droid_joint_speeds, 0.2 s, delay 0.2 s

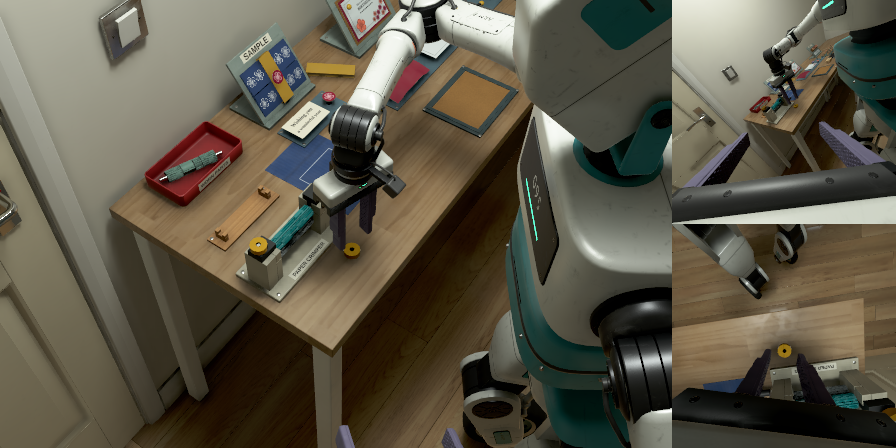R joints 70 51 -81 121 -104 91 -58, 371 -195 882, 0 -1 -100, 78 62 -1, 47. L joints -18 44 40 123 121 -91 106, 317 251 1059, 23 -90 -37, -95 -12 -30, 128. Torso joints 388. Base. Camera 384 616 1956, 1 -61 -79, -100 -2 0

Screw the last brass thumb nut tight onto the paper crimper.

[-0.01, -0.01, -0.01, -0.01, -0.01, -0.01, 0.00, 0.63, 0.00, 0.00, 0.00, 0.00, 0.00, 0.00, 0.00, 0.00, 0.000, 0.000, 0.000, 0.00]
